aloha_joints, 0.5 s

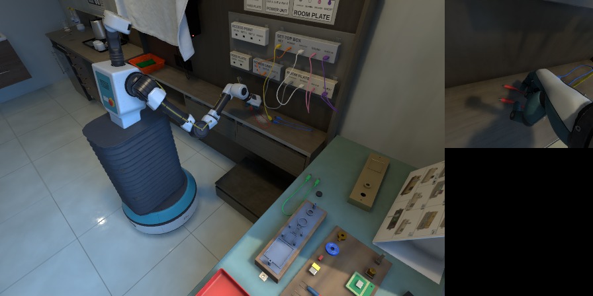R joints 31 35 96 25 -76 54, 600 -432 781, 25 33 -91, 73 -68 -4, 14, tips 17 26 107, 17 68 108, 6 43 75, -10 40 67, -22 39 60. Torso joints 203. Base. Camera -470 -1176 1643, 52 51 -68, 65 -76 -7
[0.537, 0.608, 1.669, 0.435, -1.320, 0.937, 0.15, 0.017, 0.026, 0.107, 0.017, 0.068, 0.108, 0.006, 0.043, 0.075, -0.010, 0.040, 0.067, -0.022, 0.039, 0.060, 0.203, 0.000, 0.000, 0.000]

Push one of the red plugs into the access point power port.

[0.531, 0.540, 1.613, 0.374, -1.258, 0.900, 0.14, 0.017, 0.026, 0.107, 0.017, 0.067, 0.108, 0.006, 0.043, 0.075, -0.010, 0.040, 0.067, -0.021, 0.039, 0.060, 0.203, 0.000, 0.000, 0.000]
